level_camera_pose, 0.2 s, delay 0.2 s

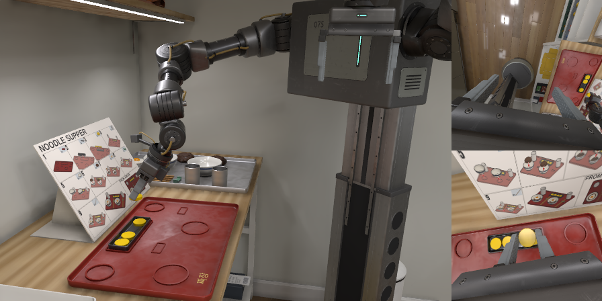R -248 411 1023, -52 85 5, 10 0 100, 35. L 244 50 731, 0 100 0, -97 0 23, 110. Base. Camera 1324, 1 26 96, 100 -2 0
R438603506448585505510500600035 L561512433500600500403500523110 B500500500

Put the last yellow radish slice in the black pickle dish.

R437617498448585508515500599033
